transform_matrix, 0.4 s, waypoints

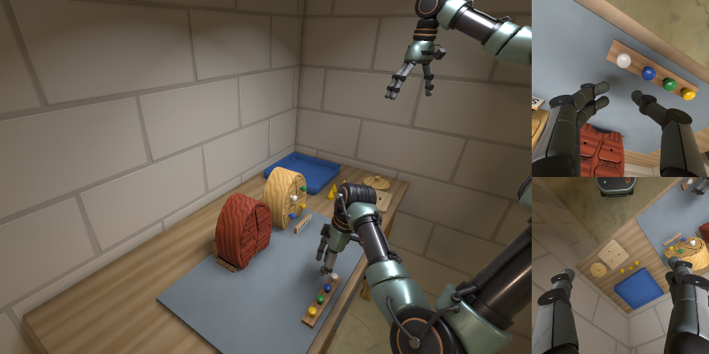R 621 19 1350, 0 0 -100, 0 100 0, 126, tips 0 -75 146, 12 74 147, -12 74 147. L 411 394 942, 14 17 -98, -86 50 -3, 30, tips 0 24 145, 12 -23 146, -12 -24 146. Base. Camera -72 736 1520, 83 -29 -47, -32 -95 1
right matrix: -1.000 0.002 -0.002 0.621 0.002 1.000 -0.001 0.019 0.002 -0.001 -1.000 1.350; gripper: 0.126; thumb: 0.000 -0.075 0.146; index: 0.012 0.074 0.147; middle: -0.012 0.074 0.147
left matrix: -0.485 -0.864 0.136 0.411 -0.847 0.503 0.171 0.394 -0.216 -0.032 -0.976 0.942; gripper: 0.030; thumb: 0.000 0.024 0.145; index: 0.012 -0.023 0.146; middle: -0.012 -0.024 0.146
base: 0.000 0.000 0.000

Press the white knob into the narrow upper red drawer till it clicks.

right matrix: -1.000 0.002 -0.001 0.622 0.002 1.000 0.000 0.019 0.001 0.000 -1.000 1.349
left matrix: -0.415 -0.908 0.062 0.389 -0.898 0.420 0.130 0.363 -0.144 -0.002 -0.990 0.942; gripper: 0.029; thumb: 0.000 0.024 0.146; index: 0.012 -0.022 0.147; middle: -0.012 -0.023 0.147
